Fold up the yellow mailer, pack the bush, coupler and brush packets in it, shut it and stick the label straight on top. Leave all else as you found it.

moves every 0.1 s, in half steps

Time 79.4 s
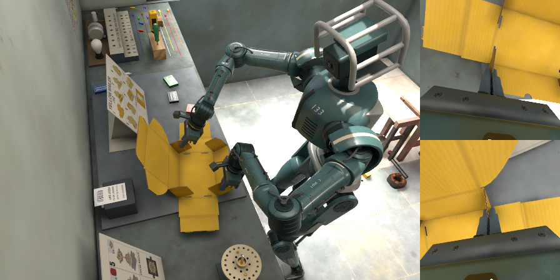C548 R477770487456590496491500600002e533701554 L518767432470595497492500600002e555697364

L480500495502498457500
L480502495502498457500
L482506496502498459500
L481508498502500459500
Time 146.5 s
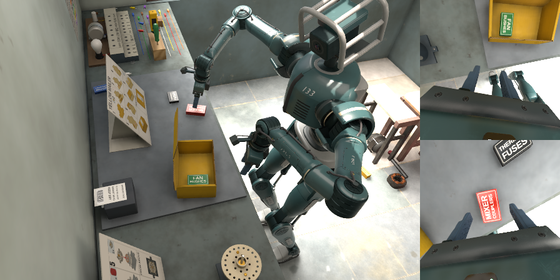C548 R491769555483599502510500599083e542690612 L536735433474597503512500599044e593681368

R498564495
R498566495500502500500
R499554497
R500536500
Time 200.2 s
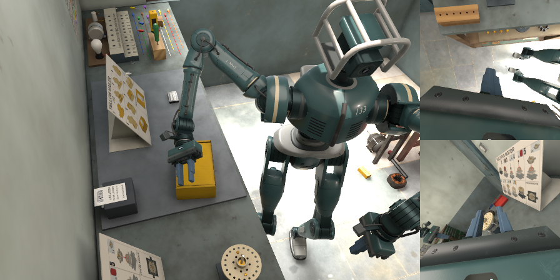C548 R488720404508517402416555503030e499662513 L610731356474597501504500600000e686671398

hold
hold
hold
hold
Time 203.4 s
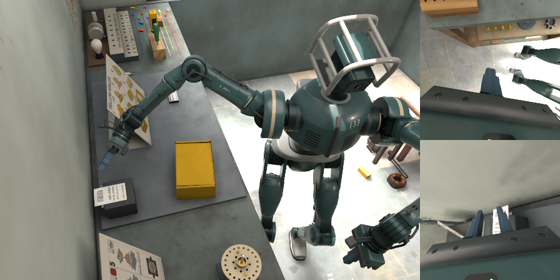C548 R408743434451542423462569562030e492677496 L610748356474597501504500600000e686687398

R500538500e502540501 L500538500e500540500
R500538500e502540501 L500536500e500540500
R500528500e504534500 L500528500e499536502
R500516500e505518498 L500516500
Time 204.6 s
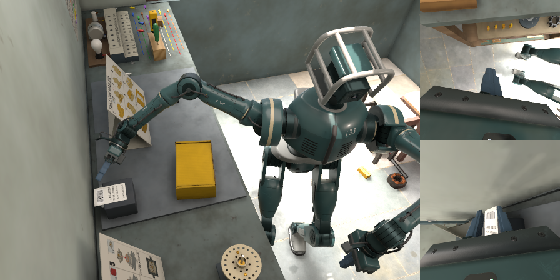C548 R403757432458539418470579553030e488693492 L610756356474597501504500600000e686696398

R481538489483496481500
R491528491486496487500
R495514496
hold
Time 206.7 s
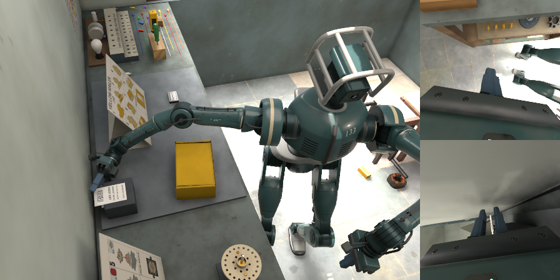C548 R399764423470512405491598516018e481721483 L610756356474597501504500600000e686696398

hold
hold
hold
hold
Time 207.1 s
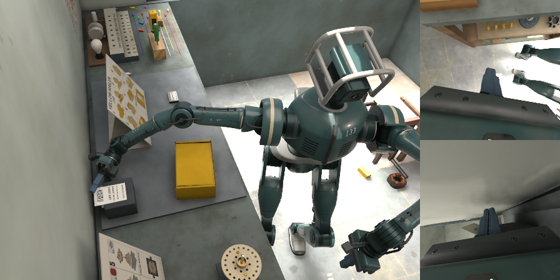C548 R399763423470512405491598515000e481721483 L610756356474597501504500600000e686696398

hold
R502496501490500502500
R504488502481498507500
R505476503478498514500
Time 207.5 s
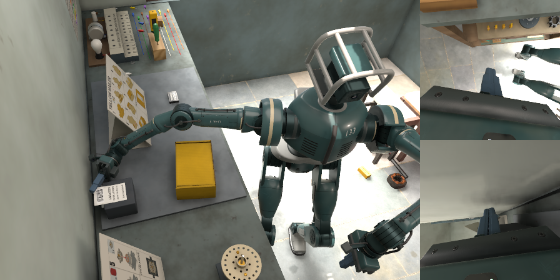C548 R399761423470502405488599506000e480723483 L610756356474597501504500600000e686696398

R509464504483498518500
R515454505490498517500
R520446505493500514500
R522442504497500505500
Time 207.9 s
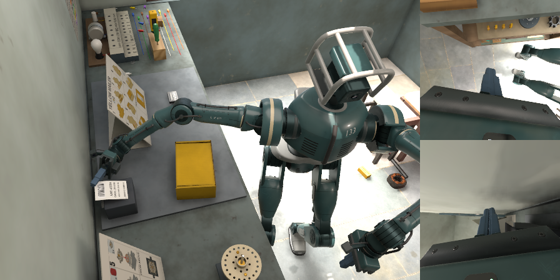C548 R402752424471492405477597499000e481718485 L610756356474597501504500600000e686696398

R524444500502500496500
R526448497503500488500
R527458495505498485500
R518476495503498488500
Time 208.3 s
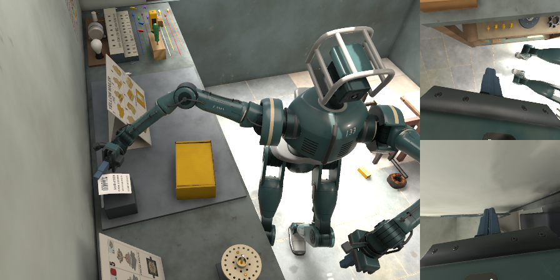C548 R408742423470497405485599502000e484703491 L610756356474597501504500600000e686696398

hold
R500500500
hold
hold
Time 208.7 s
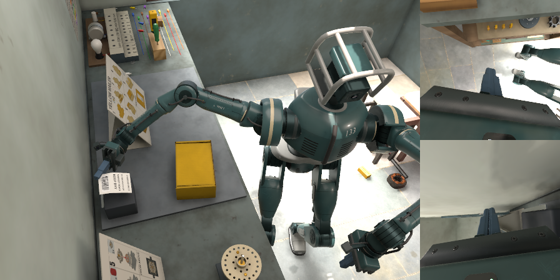C548 R408741423471497404486599501000e484702491 L610756356474597501504500600000e686696398

hold
R531494495
R564486490500498500500
R597476486500490500500
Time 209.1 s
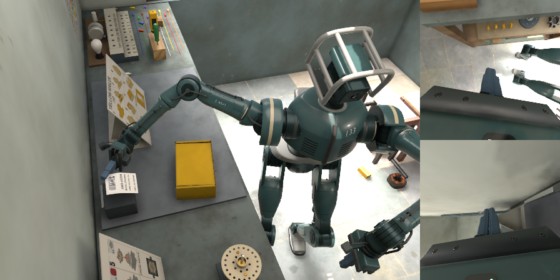C548 R417739422472497404486599501000e487696494 L610756356474597501504500600000e686696398

R614476483501482498500
R624480476500476496500
R625484468500472496500
R624490461500472496500
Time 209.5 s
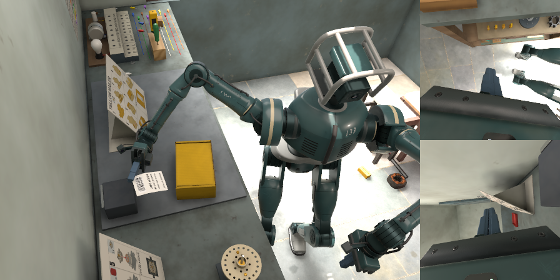C548 R443735416488498401488599499000e493685499 L610756356474597501504500600000e686696398

R621494458500472496500
R622498456500472496500e511480496
R621500453500472496500e507484490
R621500453500472496500
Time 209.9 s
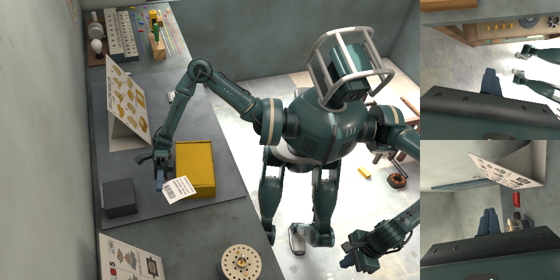C548 R468735406507498400492600497000e496681499 L610756356474597501504500600000e686696398

R621498453500472496500
R621498453500472496500
R616500455500472496500
R595500463501478498500
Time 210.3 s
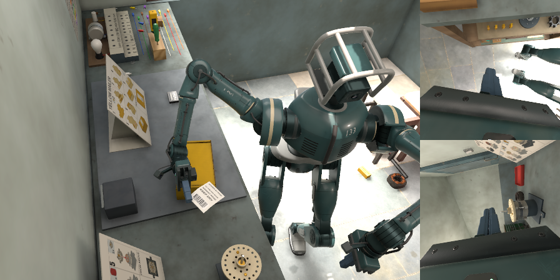C548 R493735396526497404496600496000e495681498 L610756356474597501504500600000e686696398

R568500472501484498500
R535500486
hold
R500500500500498500500
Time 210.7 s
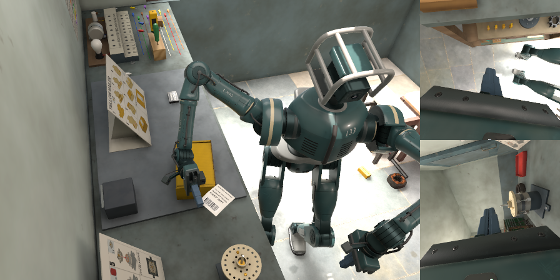C548 R500735393531497405497600496000e494683496 L610756356474597501504500600000e686696398

hold
R500500500
L500498500
R500492500e501488498 L500490500e500490500
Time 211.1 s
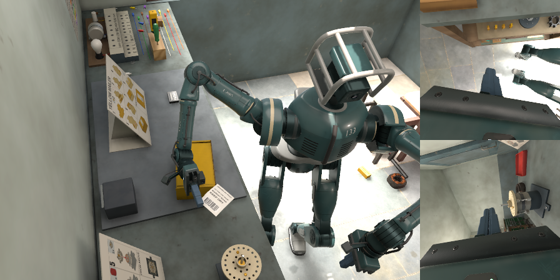C548 R500735393532497405497600496000e494683496 L610756356474597501504500600000e686696398

R500476500e501474498 L500476500e500476500
R500460500e503460499 L500462500e500462500
R500450500e505452503 L500450500e499456502
R500450500e505454503 L500450500e499456502
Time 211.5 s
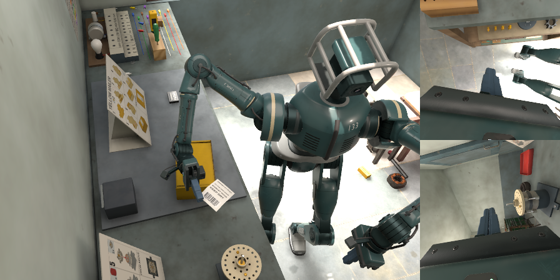C548 R500726393532498405497600496000e495675496 L610747356474597501504500600000e686689398

R500456500e501458503 L500456500e500460500
R500458500e499460502 L500460500e500460500
R500462500e498460499 L500462500e500460500
R500462500e498460499 L500462500e500460500
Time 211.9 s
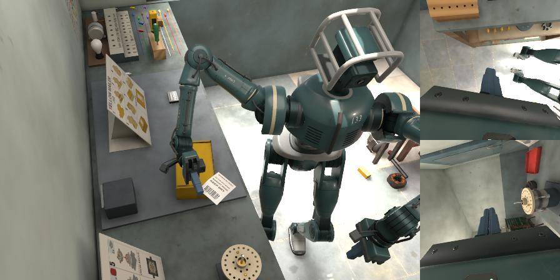C548 R500717393532498405497600496000e495666496 L610738356474597501504500600000e686680398

R500460500e498458499 L500460500e500458500
R500460500e498460499 L500460500e500458500
R500470500e495466497 L500470500e501462498
Re495482497 L500486500
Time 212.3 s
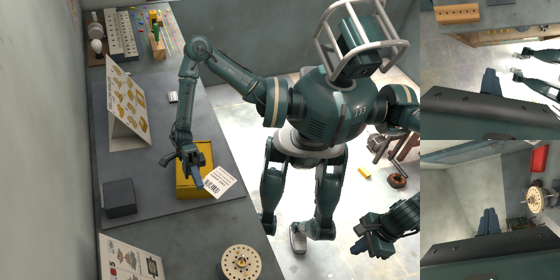C548 R500710393532497405497600496000e494658496 L610732356474597501504501600000e686672398

hold
hold
hold
hold
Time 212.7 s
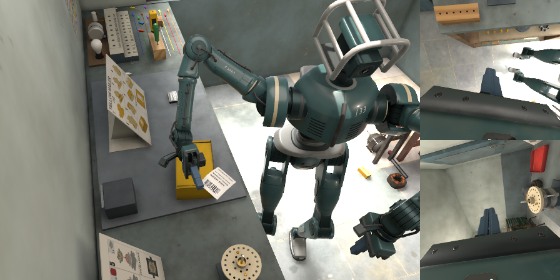C548 R500710393532497405497600496000e494658496 L610731356474597501504500600000e686671398

hold
B500500496
B500500487
B500500477
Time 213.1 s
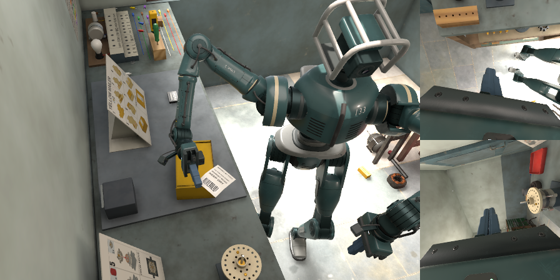C548 R498710396529498404497600496000e494658498 L607731356474597501506500600000e685671397

B500500467
B500500458
B500500449
B500500441
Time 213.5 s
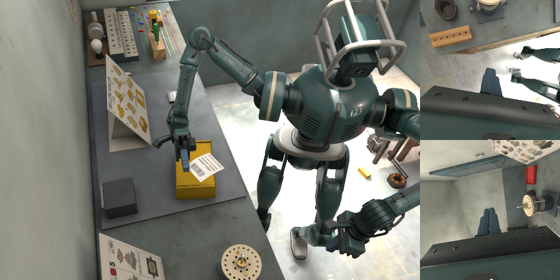C548 R487710413517498401496600497000e497658512 L590731358474597505519500598000e674671390

B500500435
B500500429
L500500500 B499501424
B499501420
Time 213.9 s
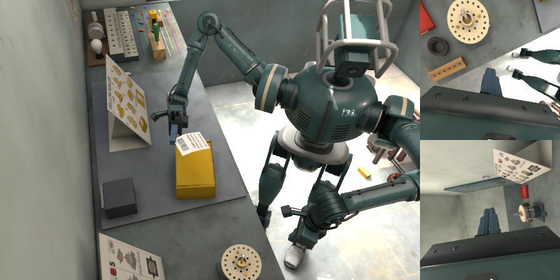C548 R474710442495498400496600498000e505658536 L563731367476597510540500592000e653671380

B500500419
B500500418
R498500499 B500500418
B500500419
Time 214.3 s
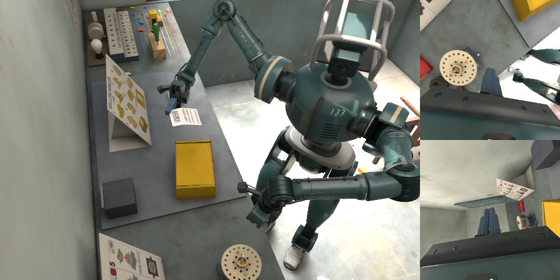C548 R468710478471497404495600499000e520658562 L536731383479597516561500579000e626671374

B500500422
B500500426
B500500431
B500500438
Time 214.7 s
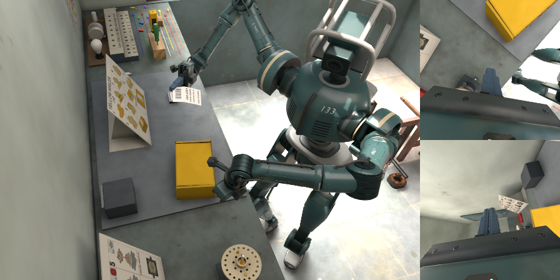C548 R469710510451497413495600500000e539657581 L516731402483597519576500565000e601671375

B499501445
B499501453
B500500462
B500500471
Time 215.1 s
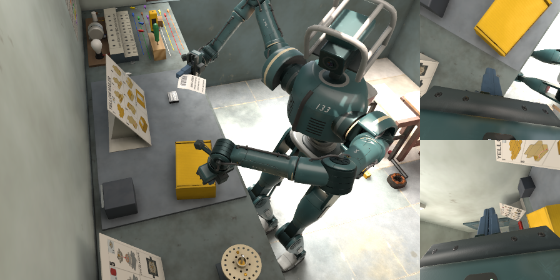C548 R474710529440497420495600500000e554658591 L506731416486597521584500554000e586671378

B500500481
B500500491
hold
hold
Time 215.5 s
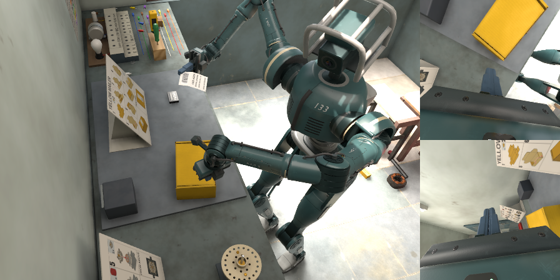C548 R475710532438497421495600500000e558658593 L505731419486597522585500552000e582671379

hold
hold
R500514476500498500500 L499502515498504504500
R499528446500494500500 L497506530497510507500
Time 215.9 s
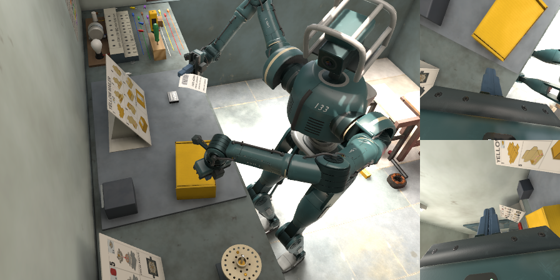C548 R475712528439497420495600500000e557659593 L505732421485596522586502550000e582671379

R498542420500492500500 L496510547495514511500
R499550407500490500500 L496512556495518511500
R500554401500490500500 L496514560494520513500
R499554398500490500500 L494514559494518513500e485490524
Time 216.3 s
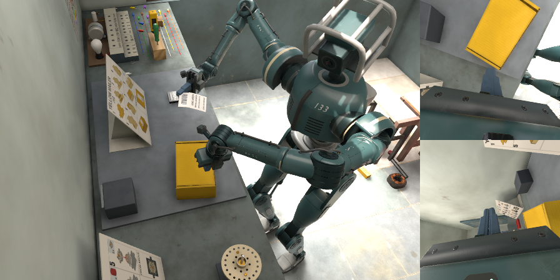C548 R475722509445497416495600500000e546674597 L504734432479596520592512538000e579671382

R500554396500490500500 L494512559494518513500
R501554399500490500500 L495512557491518514500
R500558401503490499500 L497512558493520514500
R498564404503490499500 L497512558494518513500
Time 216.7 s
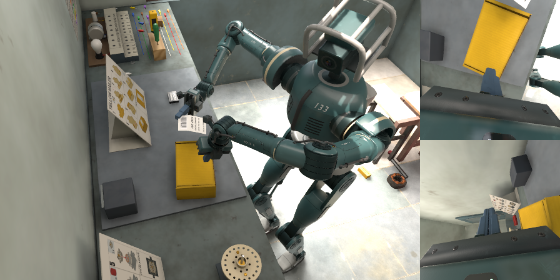C548 R475734488452497412495600500000e535699595 L503737444472594518594523525000e576669388

R500574411500492500500 L496514560494518513500
R501582428500496500500 L495518557494518513500e480496533
R502578453 L496524556494518513500e479498535
R502564477 L495526553495516511500e479502535
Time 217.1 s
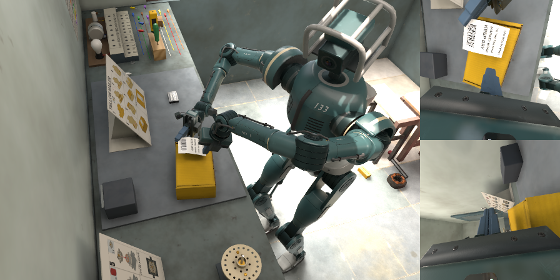C548 R475748475454497411495600499000e530722586 L502741455467593518594531513000e571669394

R501546494 L496532551497510507500
R499532497 L496534547
R499522497 L496528538
R501514498 L497520525
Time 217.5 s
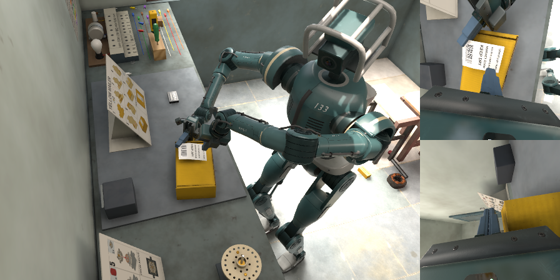C548 R475756474454497411495600500000e529727584 L501748466465592518594534508000e567671402

R500508500 L500512513
hold
hold
hold
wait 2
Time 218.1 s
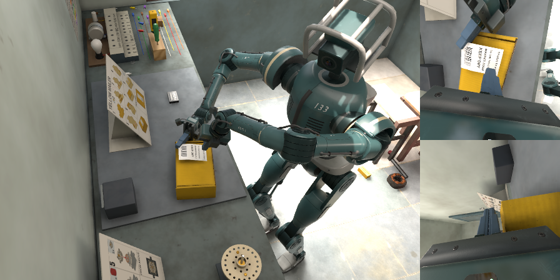C548 R475757474454497411495600500000e529727583 L501749467465592518594534508000e566672403

L494518513
L488536525
R500500500 L491546524e482522529
L495546515
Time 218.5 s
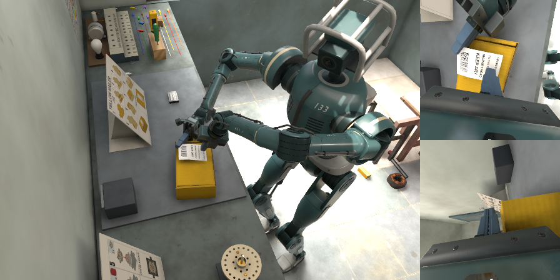C548 R474757474454497411495600500000e529727583 L499755470465592518594534508000e563676407

L499546506
L501544503
L500528500
R497498501500500500512
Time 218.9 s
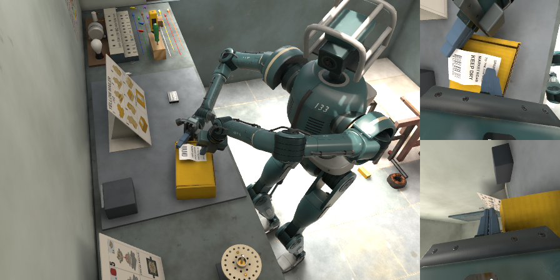C548 R475757474454498411495600500000e530727583 L499762471464592518593535509000e562679409

hold
hold
hold
hold
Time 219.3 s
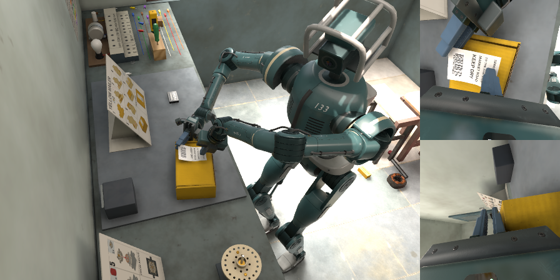C548 R475757474454498411495600500012e529727583 L499762471464591518593535509000e562679409

hold
R509502518
R517500539
R509494555
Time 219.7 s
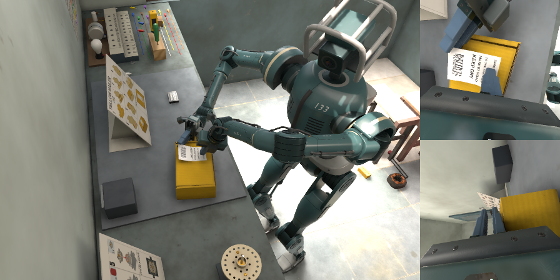C548 R477757478454498411495600500012e531724586 L499762471464591518593535509000e562679409

R500484562 L503510499
R498474579 L501494498
R506466596500500500540 L492476498
R527462599499500502540 L464474496
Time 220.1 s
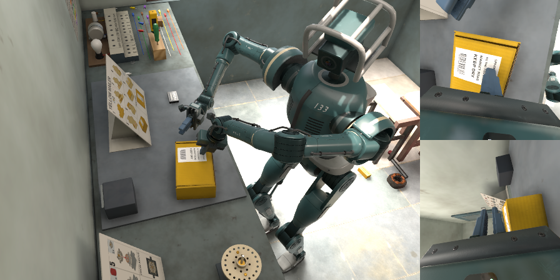C548 R477752494454498411495600500012e534708593 L498760471465592518594534508000e562679408

R547462593499500502540 L442490493e489524519
R557464586500500500540 L454520494
R559466581498498499540 L481536498
R554470565497498501540 L500526500
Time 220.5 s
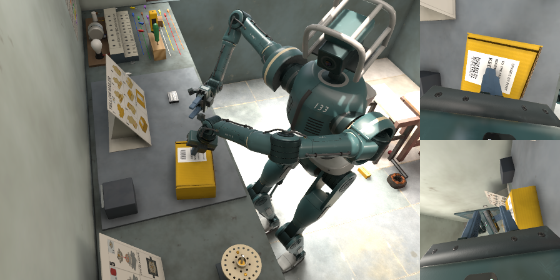C548 R489744513454498411495600500048e539684596 L490761470465592518594534508000e560684411

R540478547499500502540 L502512501
R517492526500500500540 L498496499
R506498507500500500540 L492478498
R500500500500500500539 L462476496
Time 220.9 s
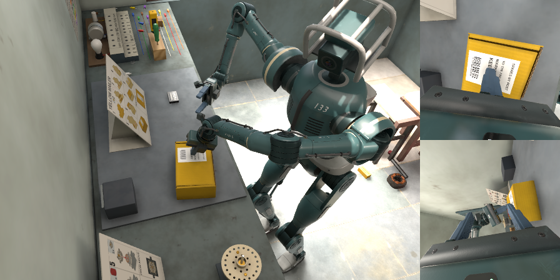C548 R494741519454498411495600500080e541676595 L489760470465592518594534508000e560684411

L439490494
L455520497e487534532
L483534499
L498526499
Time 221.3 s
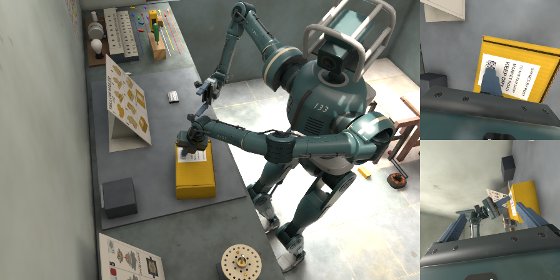C548 R494741519454498411495600500110e541676595 L481761469465592518594534508000e558690416

hold
hold
hold
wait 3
R496502500
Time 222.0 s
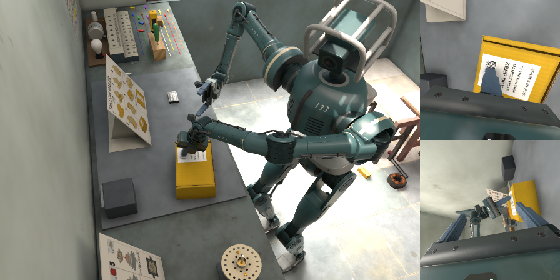C548 R494741519454498411495600500110e541676595 L481761469464592518593535509000e558690416

hold
hold
hold
L500494500
L501472498498500499540
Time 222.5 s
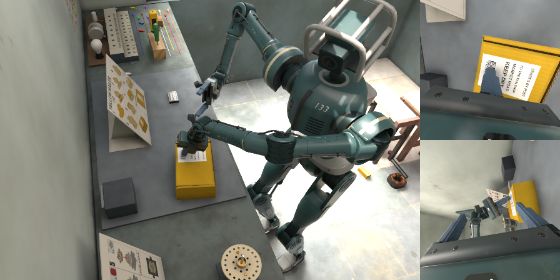C548 R494741519454498411495600500110e541676595 L481761469465592518594534508000e558690416

L503448493500500500540
L510436483500500500540
L530444450500500500540e521450446
L546458420500500500540e538448414
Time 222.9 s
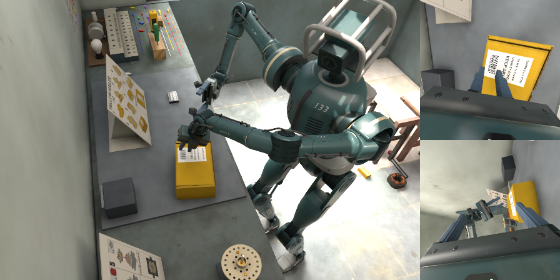C548 R494741519454498411495600500110e541676595 L483749465465592518594534508029e561682410

L556468398500500500540e551452400
L559474397501500498540e559464402
L559476397501500498540e564474406
L559476397501500498540e570480411
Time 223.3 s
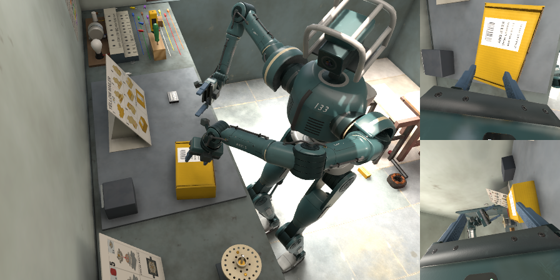C548 R494741519454498411495600500110e541676595 L495743443464592518593535508065e573674389

L560476396500500500540e577482417
L558478399500500500536e577488426
L548480416
L534488441
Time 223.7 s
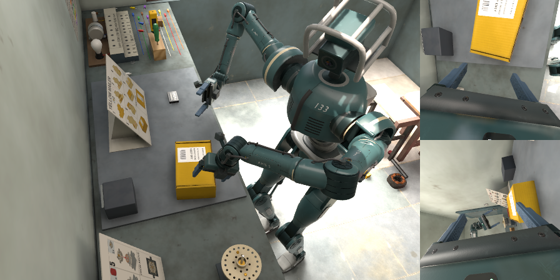C548 R494741519454498411495600500110e541676595 L507738423464591518593535509101e588671373

L517494468
hold
hold
L500500500
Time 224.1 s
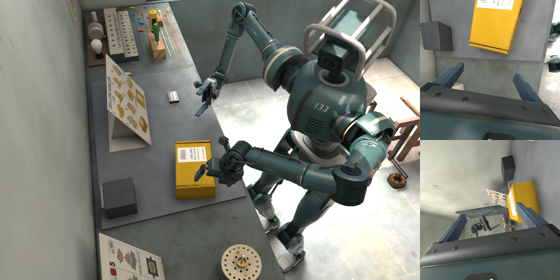C548 R494741519454498411495600500110e541676595 L509737419464592518593535508110e591671371

hold
hold
hold
hold
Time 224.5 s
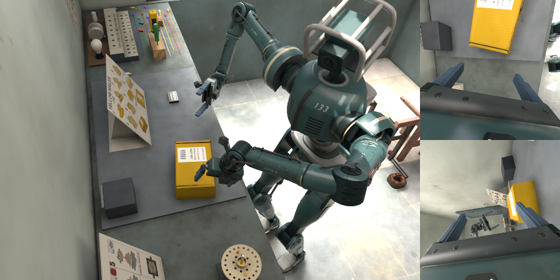C548 R494741519454498411495600500110e541676595 L509737419464592518593535508110e591671371

hold
hold
hold
hold
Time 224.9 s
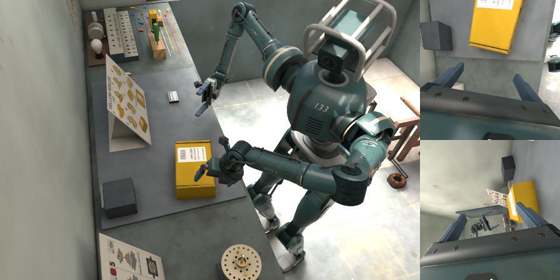C548 R494741519454498411495600500110e541676595 L509737419464592518593535508110e591671371

done
